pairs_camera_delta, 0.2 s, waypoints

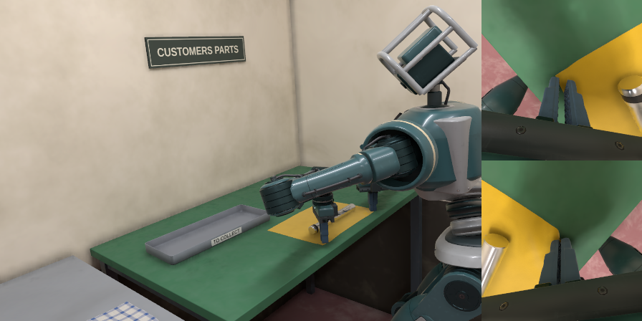R 509 182 1523, 9 97 22, 100 -9 -1, 1. L 272 253 1285, 10 97 21, -1 -21 98, 9. Base. Camera 571, -10 -97 -22

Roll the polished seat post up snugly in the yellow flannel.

R: position x=+1 y=+2 z=+0 rotation rx=-0.1 ry=+0.2 rz=-0.2 grip=-1 | L: position x=-1 y=-1 z=-7 rotation rx=+0.0 ry=-0.7 rz=-0.3 grip=+17 | base forward=+0 left=+0 turn_left=-0.1
